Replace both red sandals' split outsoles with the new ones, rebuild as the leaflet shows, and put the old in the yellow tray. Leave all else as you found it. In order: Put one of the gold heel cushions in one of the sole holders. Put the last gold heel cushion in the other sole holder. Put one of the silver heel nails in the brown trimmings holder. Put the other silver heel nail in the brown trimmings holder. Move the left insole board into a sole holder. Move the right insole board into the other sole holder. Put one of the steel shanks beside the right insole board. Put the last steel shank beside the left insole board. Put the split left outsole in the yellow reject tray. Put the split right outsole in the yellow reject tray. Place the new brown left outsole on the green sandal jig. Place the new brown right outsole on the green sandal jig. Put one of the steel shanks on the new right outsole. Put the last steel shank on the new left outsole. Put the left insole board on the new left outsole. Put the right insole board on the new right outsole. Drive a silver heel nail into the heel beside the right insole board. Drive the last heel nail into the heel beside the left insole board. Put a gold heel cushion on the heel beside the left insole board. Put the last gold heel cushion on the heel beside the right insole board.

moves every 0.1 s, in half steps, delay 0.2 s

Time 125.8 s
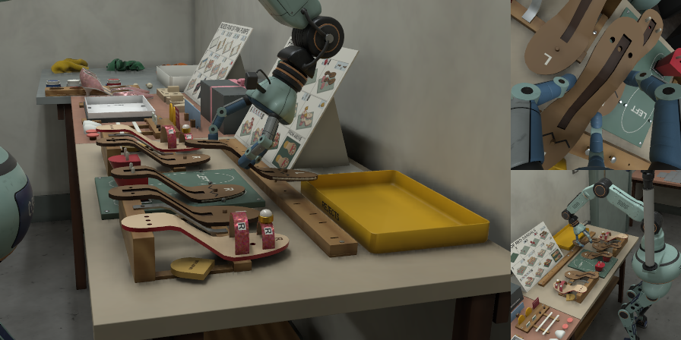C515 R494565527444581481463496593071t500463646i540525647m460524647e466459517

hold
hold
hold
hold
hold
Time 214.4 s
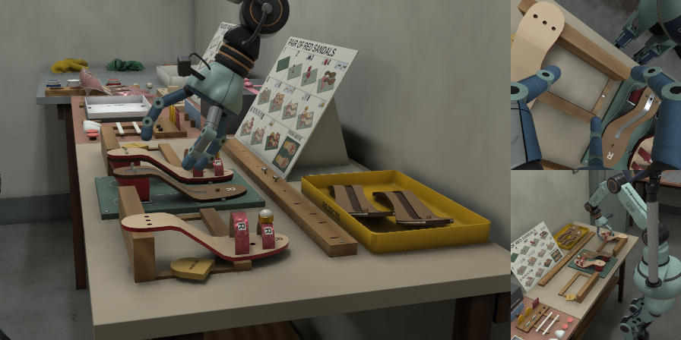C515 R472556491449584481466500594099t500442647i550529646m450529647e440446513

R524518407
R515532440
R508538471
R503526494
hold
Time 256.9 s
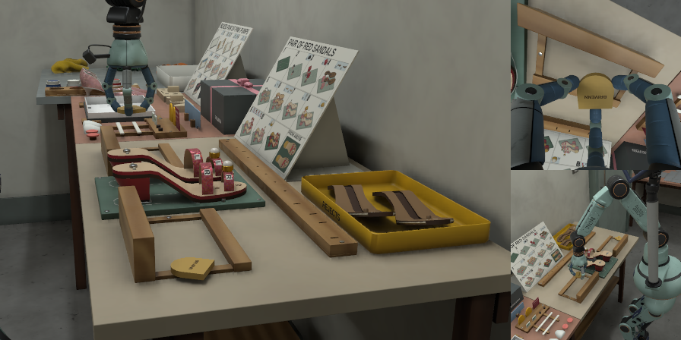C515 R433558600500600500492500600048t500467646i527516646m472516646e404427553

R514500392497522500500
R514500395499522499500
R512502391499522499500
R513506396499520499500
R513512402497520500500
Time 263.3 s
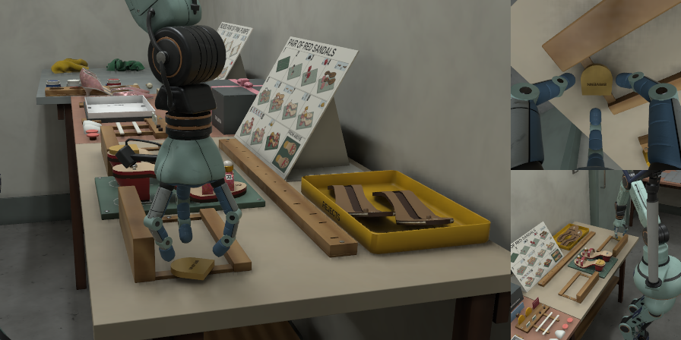C515 R479578455500600500570500572061t500461646i533519647m467519647e435447485

R499536501
R499532501
R499522501
hold
hold
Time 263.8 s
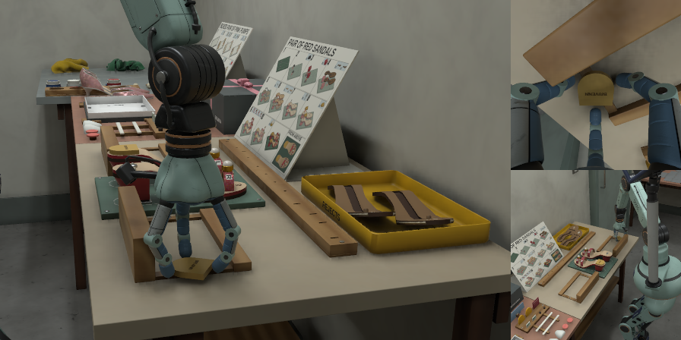C515 R479586455500600500570500572061t500461646i533519647m467519647e438452484

Rt500504500i495498500m505498500
hold
Rt500505500i495497500
Rt500504500i496497500m504497500
Rt500504500m503498500
Rt500502500i497498499m503498499
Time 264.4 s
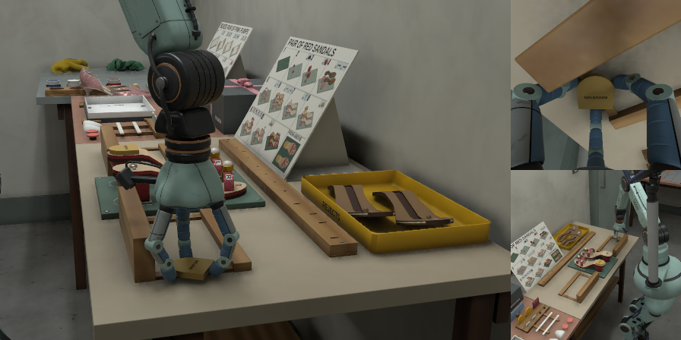C515 R479586455500600500570500572051t500466646i528517647m471517647e438452484

Rt500503499i495497498m505497498
hold
hold
R500488500m504498499
R500474500
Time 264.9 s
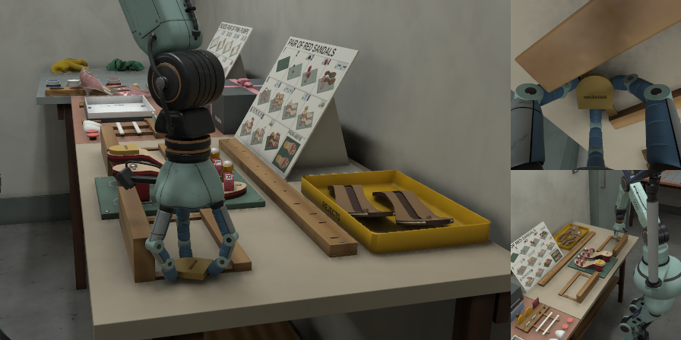C515 R479586455500600500570500572049t500467646i527516646m472516646e438452484

R499454504500498500500
R495436511
R487424529501494501500
R479426549501490501500
R469444570500484500500
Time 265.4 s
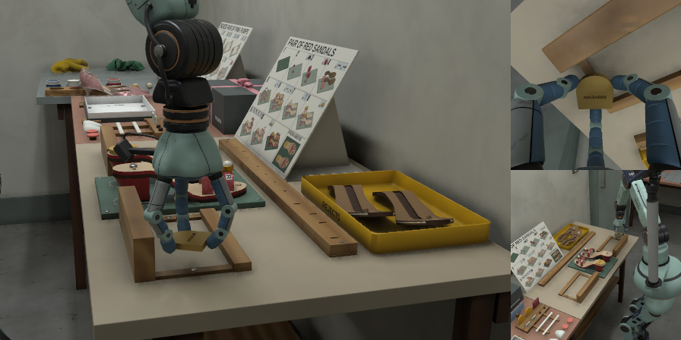C515 R478572458500600500568500573048t500467646i527515646m472516646e431442488

R461464585500482500500
R459482590500480503500
R459494593501480501500
R459500593501480501500
R457498595501480501500
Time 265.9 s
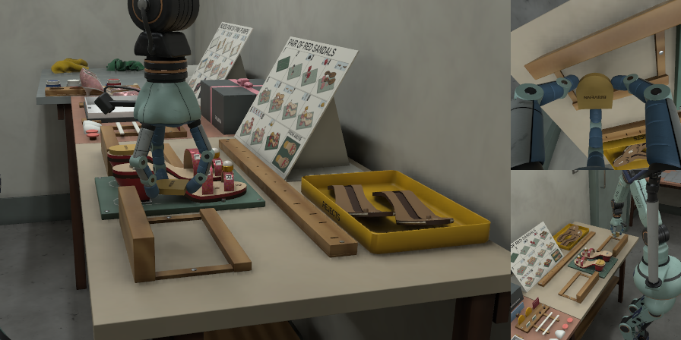C515 R467563480500600500555500584048t500467646i527515646m472516646e422430502

R457498595500480500500
R457498592500480500500
R457498592501480501500
R457500595503480500500
R459500590503482500500
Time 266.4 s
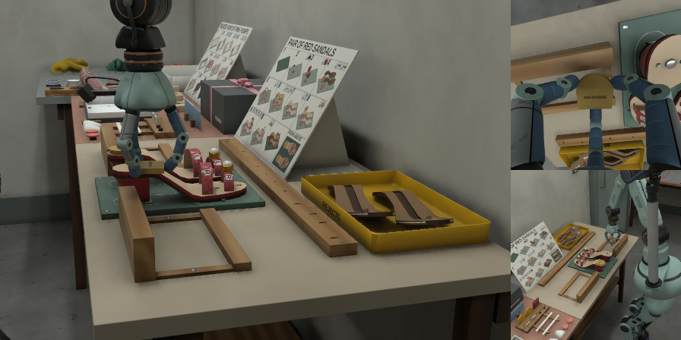C515 R455563506500600499538501593048t500467646i527515646m472516646e415424514

R461500585501482501500
R471506563501486501500
R484512537501492501500
R493510516
hold
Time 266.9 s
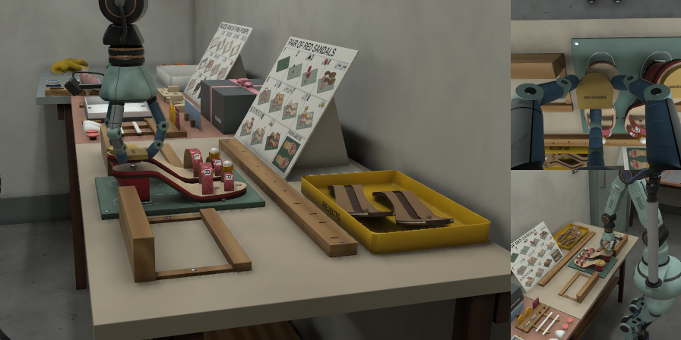C515 R447564524500600499525501597048t500467646i527515646m472516646e411422522

hold
hold
R500510503
R499520504501502501500
R500520503
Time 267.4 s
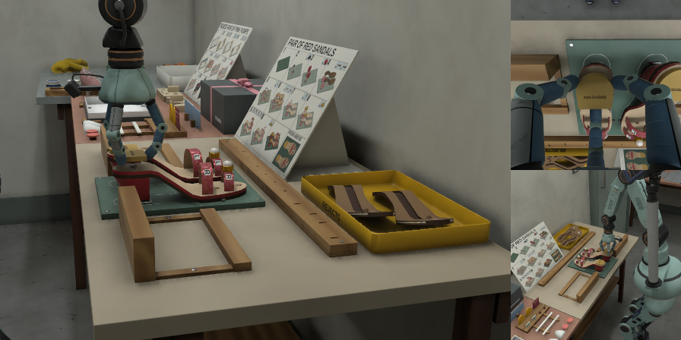C515 R446565525500600500525500597048t500467646i527515646m472516646e412422523

R501516501
R500508500
hold
hold
Ri497499499m502499500
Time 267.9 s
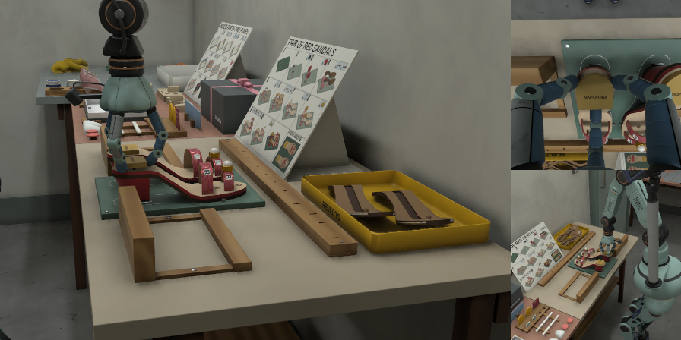C515 R446568526500600501525499597048t500467646i527515646m473516645e416424523

Rt500501500i499500500m501500500
Rt500499500i501501500m499501500
Rt500496500i503502500m497502500
Rt500496500i503502500m496502501
hold
Rt500499500
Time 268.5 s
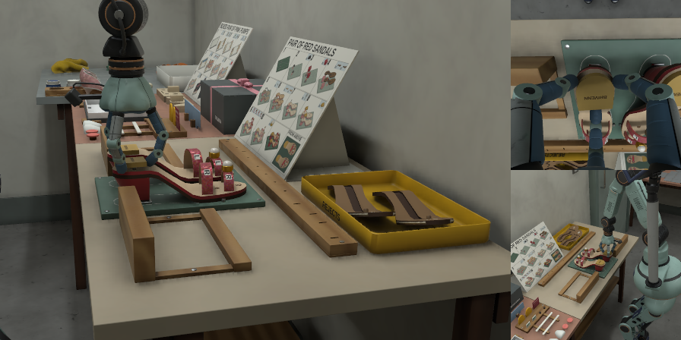C515 R446568526500600501525499597053t500464646i530517646m471516645e416425523

hold
Rm497502501
hold
R500502500m496502502
R500488500
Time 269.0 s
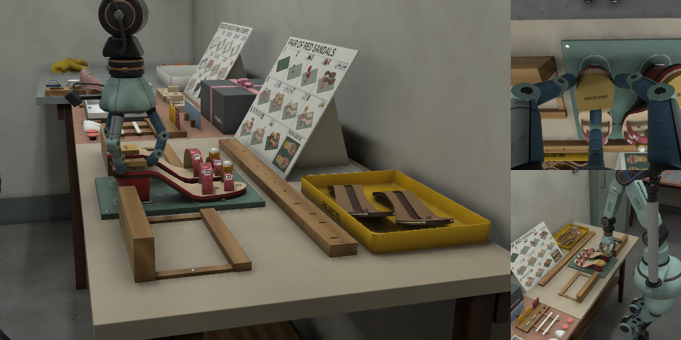C515 R446568526500600501525499597055t500463646i531518646m470517645e416425523

R500474500
R500464500i502501500
R500464500m501500500
R500478500m501500500
hold
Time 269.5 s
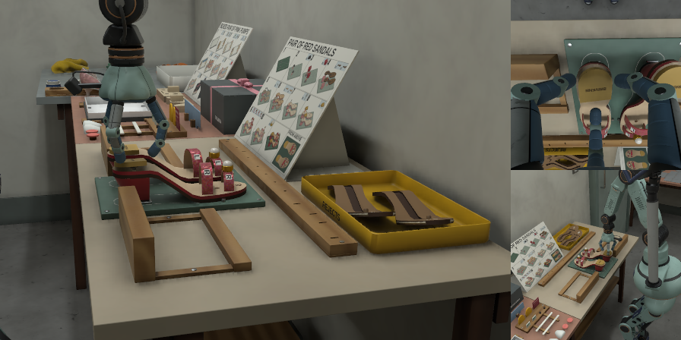C515 R446563526499600501525500597059t500463646i532518646m467519647e411422523

hold
R500500500
R500502500
R500514497m499500500
R500526497
R500530497t500499500
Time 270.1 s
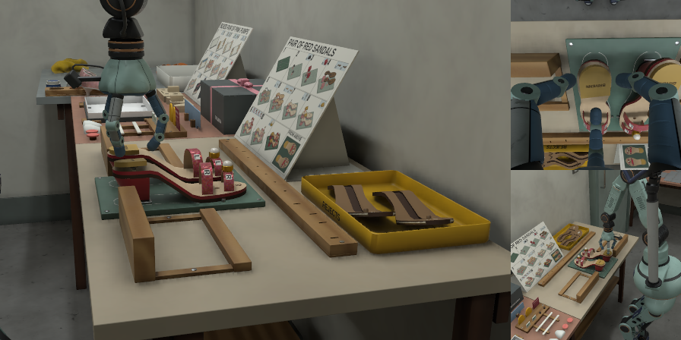C515 R446561526499600501525500597059t500463646i533519646m468519647e410421523

R501526499
R501518499
R503510497
R501504496
R503500497
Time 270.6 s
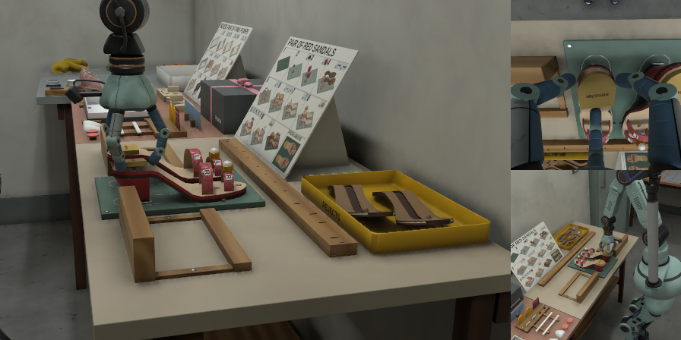C515 R446567525499600501525500597060t500462646i533519646m467519647e415424523

R503500497
R501500499
hold
hold
R497490503t500488500i511506500m490506500
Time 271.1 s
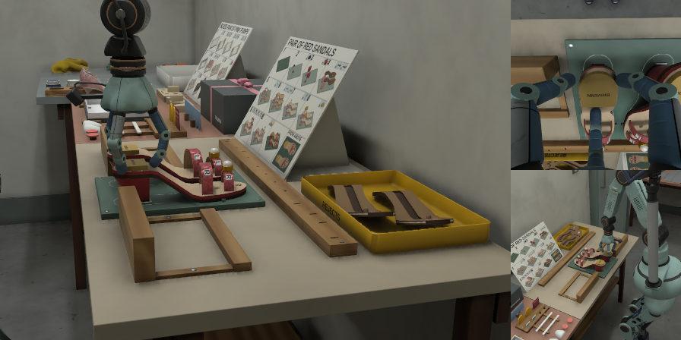C515 R447568524499600501525500597060t500462646i533519646m467519647e416424523

R496476504t500476500i521512500m479512500
R494454503t500477500i520512500m480512500
R494434503
R488420510
R478418518500498500500
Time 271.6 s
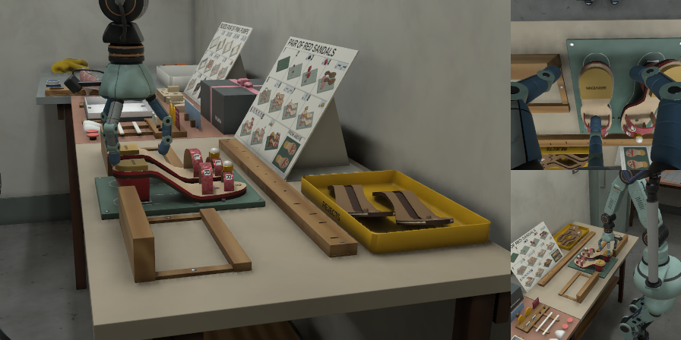C515 R446561525499600501525500597103t500440647i551529647m449529647e410421522

R474420522
R474426519
R481444515
R488466510
R495484506499498501500
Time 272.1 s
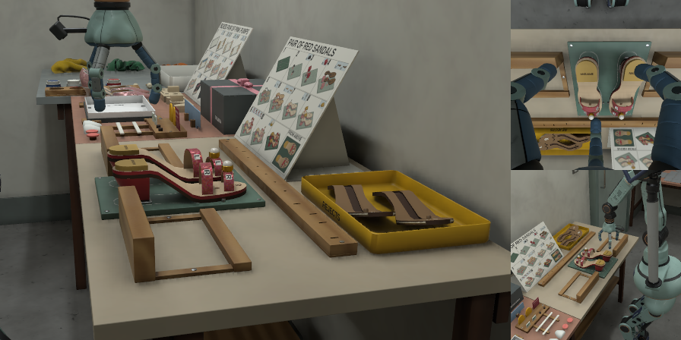C515 R440539530500600500525500597109t500437647i554531647m446531647e383411520

hold
R500500500500500500500
hold
hold
hold
hold
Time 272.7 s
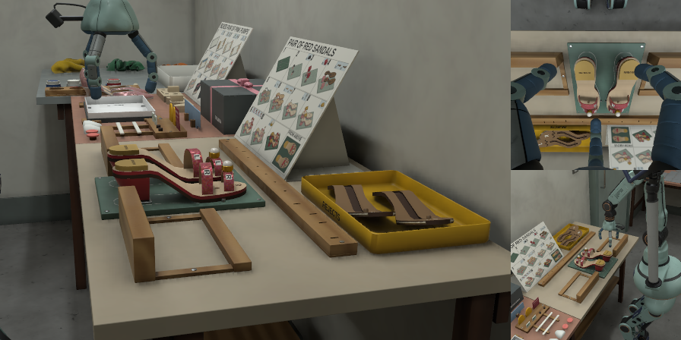C515 R439536530500600500524500597109t500437647i554531647m446531647e380411520

hold
hold
hold
hold
hold
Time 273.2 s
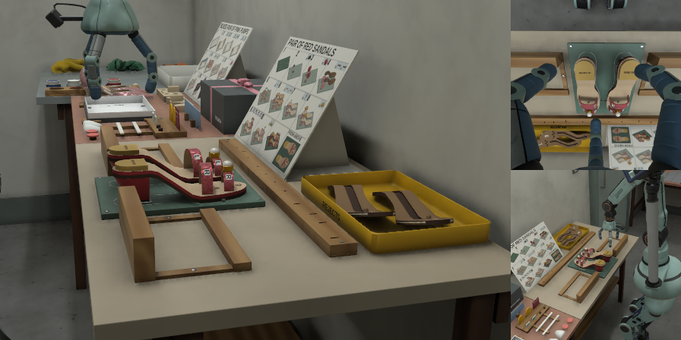C515 R439536530500600500524500597109t500437647i554531647m446531647e380411520

hold
hold
hold
hold
hold
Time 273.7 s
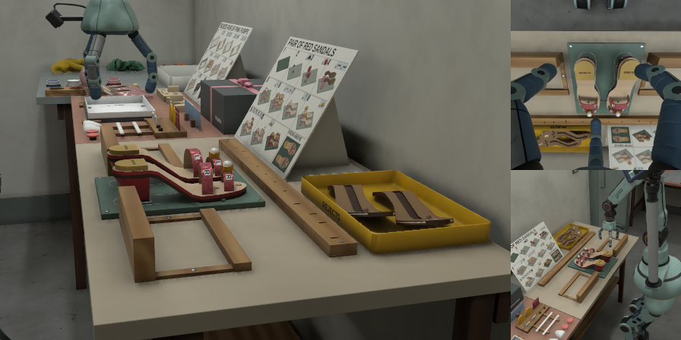C515 R439536530500600500524500597109t500437647i554531647m446531647e380411520

done
